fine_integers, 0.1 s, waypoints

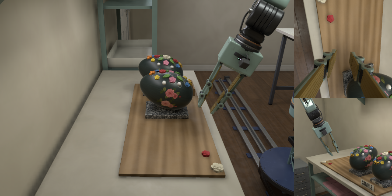R 772 546 1013, 41 -5 -91, 89 -20 42, 40. Base. Camera 966 1412 1446, 3 -90 -43, -100 -3 -1
77222,54579,101343,21828,17587,4301,3963,0,0,0

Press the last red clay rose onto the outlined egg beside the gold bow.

77742,57869,100043,22935,18098,3160,3963,-4,64,1
